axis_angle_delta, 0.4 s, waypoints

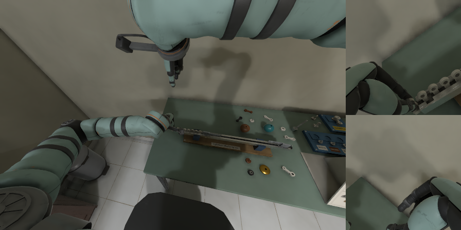R 459 77 336, 0 0 -100, 100 -9 0, 13, tips 13 21 105, 13 58 105, 5 36 62. L 459 93 71, 5 -17 -98, -99 -13 -3, 0, tips 13 -34 105, 14 -45 105, 6 -38 53. Base. Head 11 41. Camera 166 18 538, 61 15 -78, 20 -98 -3

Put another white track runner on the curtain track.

right position: 0.0 0.0 0.0; gripper: 1.3; thumb: 0.0 0.0 0.0; index: 0.0 -0.1 0.0; middle: 0.0 0.0 0.0
left position: 0.0 -0.3 0.0; rotation: 0.63 -0.44 -0.64 0.8; thumb: 0.1 -0.8 -0.3; index: 0.2 0.8 -0.3; middle: 0.0 0.0 0.0
head: -0.1 0.0
